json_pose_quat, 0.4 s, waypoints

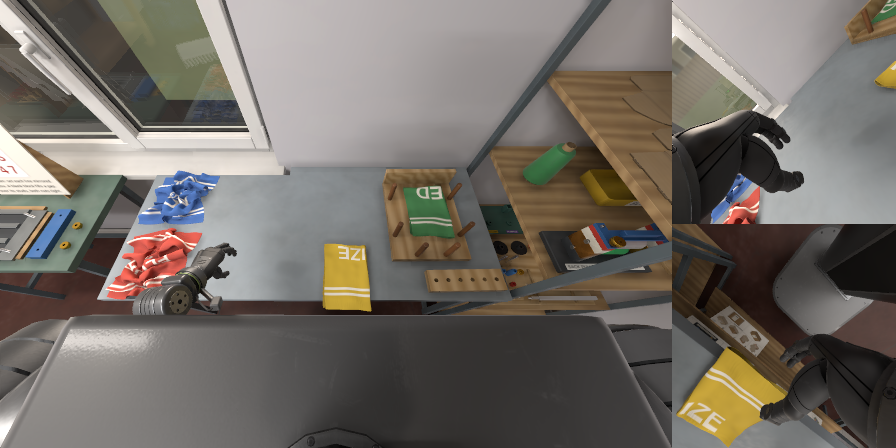R 152 -28 40, 96 0 -26, -26 1 -96, 60, tips 12 3 104, 20 75 105, 6 76 105, -8 34 55, -18 33 50. L 310 298 162, 21 -3 -98, -97 14 -21, 40, tips 13 -13 104, 20 -66 105, 5 -66 105, -8 -34 55, -18 -33 50. Base. Head 0 62. Camera 114 1 761, 47 0 -88, 0 -100 0
{"right": {"position": [0.152, -0.028, 0.040], "rotation": [0.431, -0.561, 0.563, -0.427], "gripper": 0.060, "thumb": [0.012, 0.003, 0.104], "index": [0.020, 0.075, 0.105], "middle": [0.006, 0.076, 0.105], "ring": [-0.008, 0.034, 0.055], "little": [-0.018, 0.033, 0.050]}, "left": {"position": [0.310, 0.298, 0.162], "rotation": [0.071, -0.653, 0.750, -0.079], "gripper": 0.040, "thumb": [0.013, -0.013, 0.104], "index": [0.020, -0.066, 0.105], "middle": [0.005, -0.066, 0.105], "ring": [-0.008, -0.034, 0.055], "little": [-0.018, -0.033, 0.050]}, "base": [0.000, 0.000, 0.000], "head": [0.001, 1.081]}

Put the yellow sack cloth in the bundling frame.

{"right": {"position": [0.169, -0.029, 0.007], "rotation": [0.431, -0.561, 0.559, -0.433], "thumb": [0.012, 0.002, 0.104], "middle": [0.005, 0.076, 0.105]}, "left": {"rotation": [0.071, -0.653, 0.750, -0.078], "middle": [0.006, -0.066, 0.105], "ring": [-0.008, -0.034, 0.056], "little": [-0.018, -0.033, 0.049]}}
